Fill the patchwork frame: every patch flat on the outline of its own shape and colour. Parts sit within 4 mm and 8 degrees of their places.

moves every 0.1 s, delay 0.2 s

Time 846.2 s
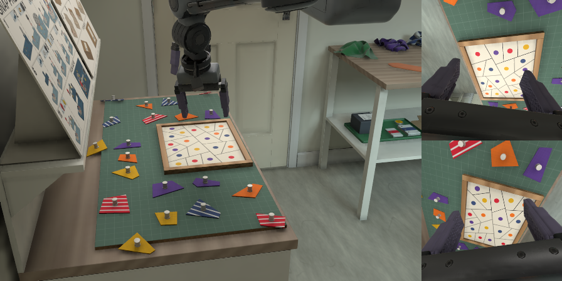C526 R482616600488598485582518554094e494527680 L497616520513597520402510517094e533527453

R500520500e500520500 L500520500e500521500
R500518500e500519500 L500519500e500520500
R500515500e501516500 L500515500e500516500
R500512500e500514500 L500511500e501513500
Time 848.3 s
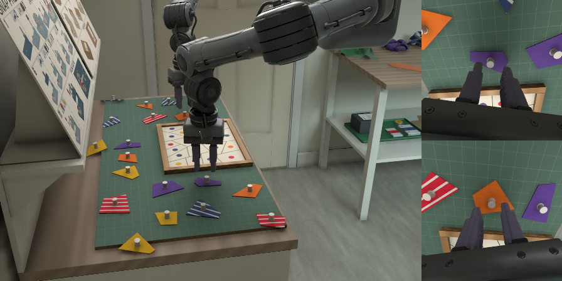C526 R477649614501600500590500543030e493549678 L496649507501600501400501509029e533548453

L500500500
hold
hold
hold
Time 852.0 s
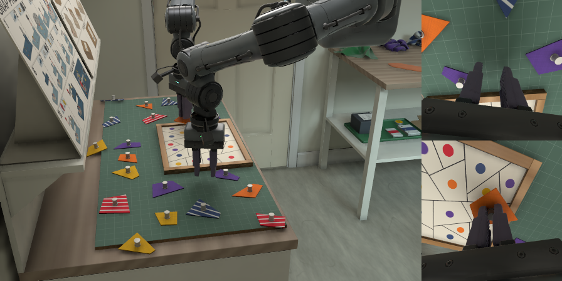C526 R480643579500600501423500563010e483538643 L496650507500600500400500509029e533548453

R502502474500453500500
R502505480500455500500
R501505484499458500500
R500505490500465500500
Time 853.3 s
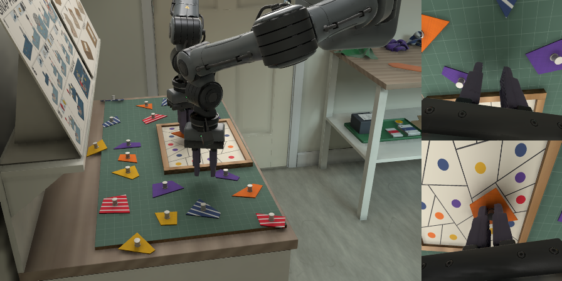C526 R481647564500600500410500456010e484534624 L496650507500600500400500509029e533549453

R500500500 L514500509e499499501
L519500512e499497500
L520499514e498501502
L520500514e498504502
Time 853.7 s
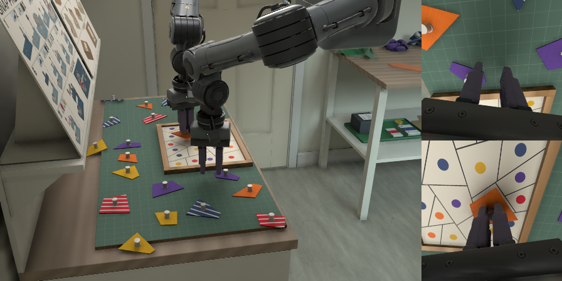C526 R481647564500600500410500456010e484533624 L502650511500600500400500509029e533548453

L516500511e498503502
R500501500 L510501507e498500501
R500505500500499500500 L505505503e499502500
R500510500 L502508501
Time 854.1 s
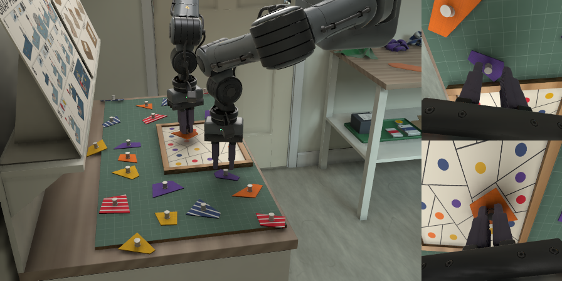C526 R481647564500600500410500456010e484534624 L509650516500600500400500508029e532549454

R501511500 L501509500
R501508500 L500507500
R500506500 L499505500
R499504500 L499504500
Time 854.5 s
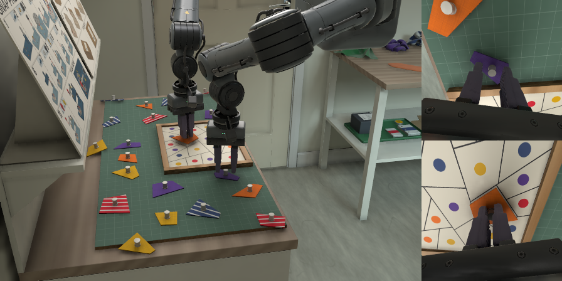C526 R481652564500600500411500455010e484537623 L509654516500600500400500509029e532551455

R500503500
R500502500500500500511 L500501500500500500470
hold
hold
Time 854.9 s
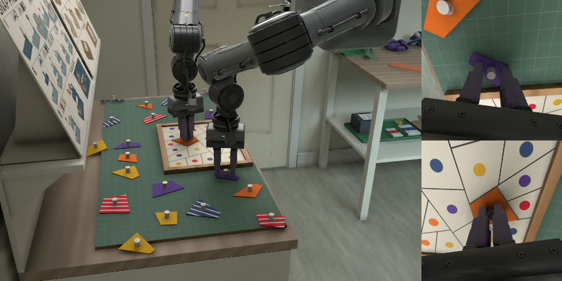C526 R481653564500600500411500455010e484537623 L509654516500600500400500509029e531552455

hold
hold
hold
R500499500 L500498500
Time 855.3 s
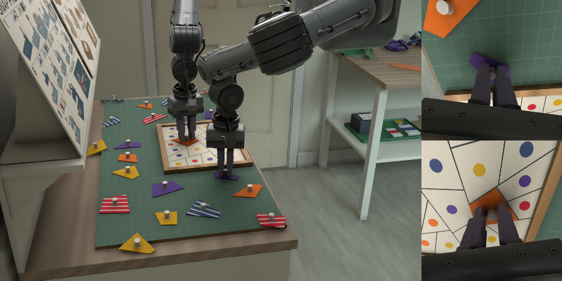C526 R481653564500600500411500455021e484538623 L509655516500600500400500509010e531552455

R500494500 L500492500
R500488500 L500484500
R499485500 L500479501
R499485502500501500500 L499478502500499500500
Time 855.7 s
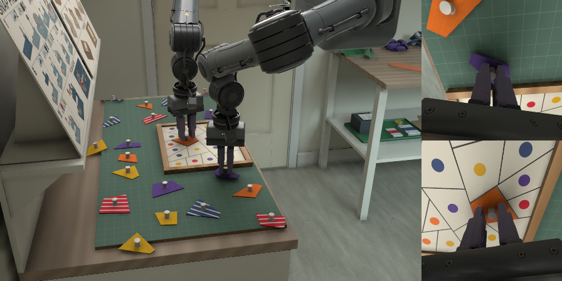C526 R481650564500600500411500455021e484536623 L509651516500600500400500509010e532550454

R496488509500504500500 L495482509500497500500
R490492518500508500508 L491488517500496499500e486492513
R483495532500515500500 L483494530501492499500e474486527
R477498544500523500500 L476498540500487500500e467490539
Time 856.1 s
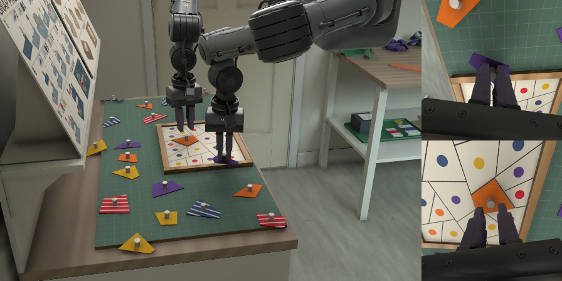C526 R479645568500600500408500461021e484532628 L507643520500600500400500505010e529546456

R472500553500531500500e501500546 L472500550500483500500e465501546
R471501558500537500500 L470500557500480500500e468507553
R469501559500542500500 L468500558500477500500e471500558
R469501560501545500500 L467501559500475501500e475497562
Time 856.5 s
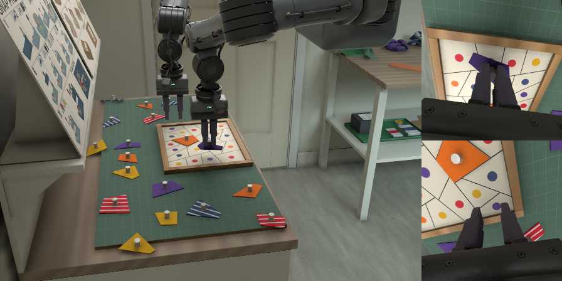C526 R467644590500600499400500506029e484532649 L495642541501600500402501480010e514545477

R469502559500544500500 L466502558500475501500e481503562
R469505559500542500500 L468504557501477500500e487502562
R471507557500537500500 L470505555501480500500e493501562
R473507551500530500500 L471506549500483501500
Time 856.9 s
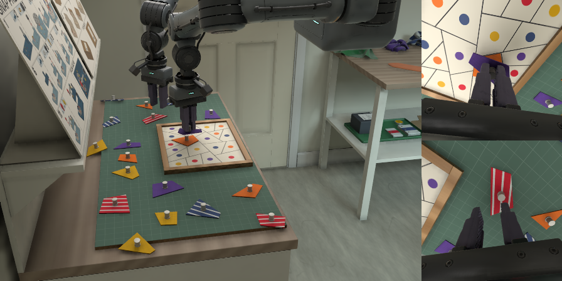C526 R453646616500600500426500567029e488536667 L480644566501600500416501445010e505545504

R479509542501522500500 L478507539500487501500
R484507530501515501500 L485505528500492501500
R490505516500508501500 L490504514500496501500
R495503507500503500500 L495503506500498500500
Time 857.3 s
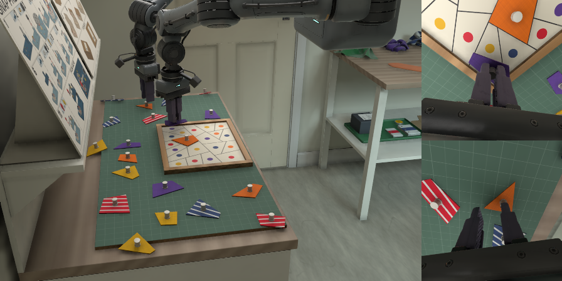C526 R443649635500600500455500589029e491540675 L470646584500600500429500429010e505549527

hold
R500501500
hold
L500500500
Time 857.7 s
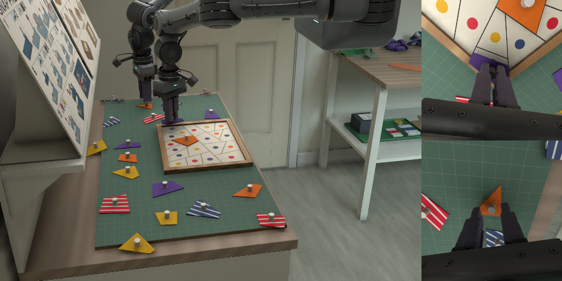C526 R441650637500600500457500590029e491540675 L468647586500600500430500428010e506550529

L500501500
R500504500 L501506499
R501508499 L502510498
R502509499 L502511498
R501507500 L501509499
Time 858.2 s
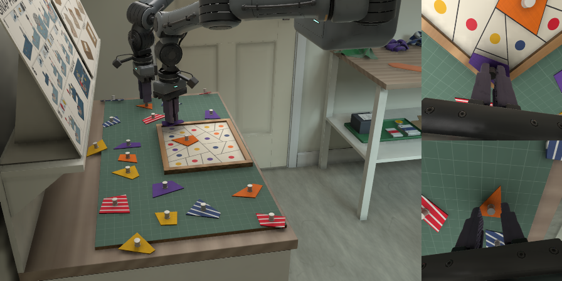C526 R441652637500600500457500590029e491542674 L469649586500600500430500428010e506551529

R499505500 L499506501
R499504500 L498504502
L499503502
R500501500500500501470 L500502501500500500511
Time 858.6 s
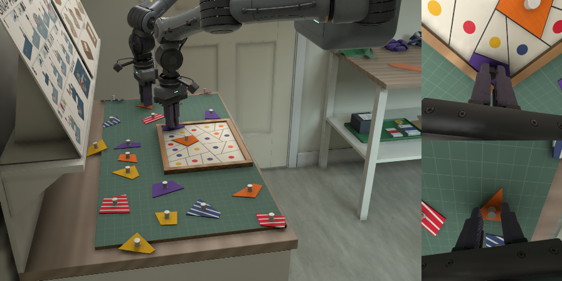C526 R441654637500600500457500590029e490543674 L468652586500600500430500428010e506553530

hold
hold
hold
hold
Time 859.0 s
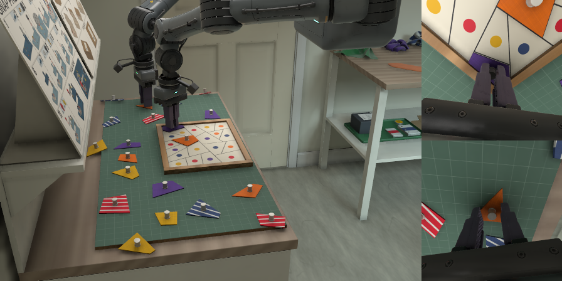C526 R441654637499600500457499590023e491543674 L468653586500600500430500428010e506553531

hold
R500499500 L500499500
R500492500 L500494500
R500484500 L499489499
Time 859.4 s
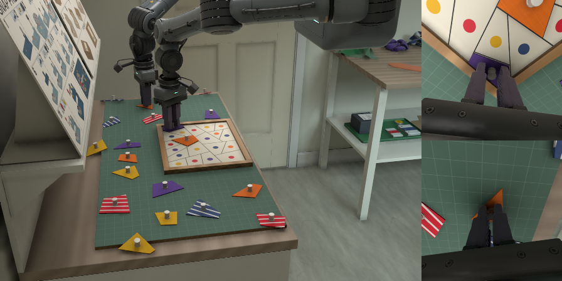C526 R441654637499600500457499590010e491543674 L468653586500600500430500428021e506553531

R500478500 L498486499
R502477498500499499500 L495486498501499501500
R509481491500494499500 L486488494
R516488483500488500500e501489500 L473492487502498502508
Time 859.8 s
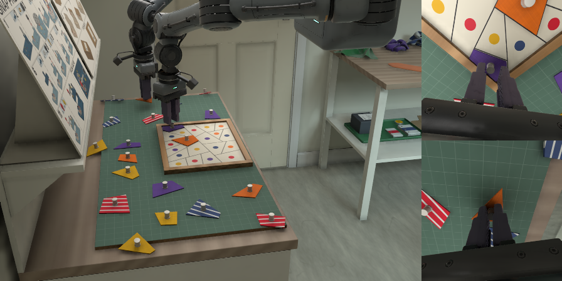C526 R442646637500600500457500590010e492538676 L467647585499600501431500428021e505550529

R526494473500479500500e499489496 L459496479503495504500
R536498463500471500500e497490492 L448499473505492505500
R543500456500463500500 L446500472507490507500
R546501454500457499500 L447500472507488510500
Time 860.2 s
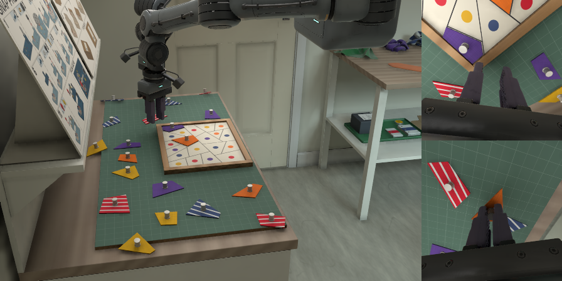C526 R453642625499600500431499572010e492534675 L450645577494600505436500423029e505550526

R548501452500454499500 L446501472508486512500e500506483
R548501452499454499500e489503473 L447501473508486513500
R547502452499454499500e488507468 L455502476507486514500
R547504453500454500500e488506460 L467504482506486514500
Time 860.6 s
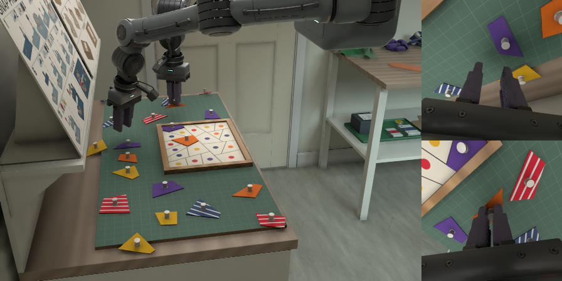C526 R475642604500600500401500512010e488532665 L427645564476596513452500412029e505553521

R546506454500457500500e489503453 L479505489505488512500
R544507457500463499500e492504450 L489505496504490510500
R535506465500471499500e495503456 L493504500503492508500
R527506474500480500500 L495506500502495505500
